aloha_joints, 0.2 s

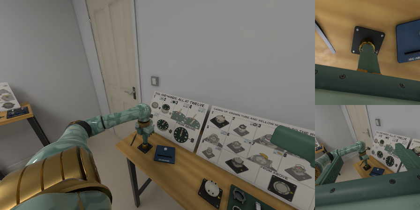R joints 83 32 -41 142 -134 64 26, 334 30 1331, 31 95 -7, 95 -31 -1, 110. L joints 7 73 0 104 112 -116 65, 379 500 932, 0 -1 -100, 22 -98 1, 0. Torso joints 339. Base. Camera 124 71 1407, 57 70 -43, 77 -64 0
[0.127, 1.268, 0.001, 1.813, 1.961, -2.027, 1.126, 0.00, 1.450, 0.559, -0.724, 2.474, -2.340, 1.110, 0.454, 1.00, 0.339, 0.000, 0.000, 0.000]

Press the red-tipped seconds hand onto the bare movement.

[0.126, 1.265, 0.000, 1.813, 1.957, -2.025, 1.126, 0.03, 1.450, 0.559, -0.724, 2.474, -2.340, 1.110, 0.454, 1.00, 0.339, 0.000, 0.000, 0.000]
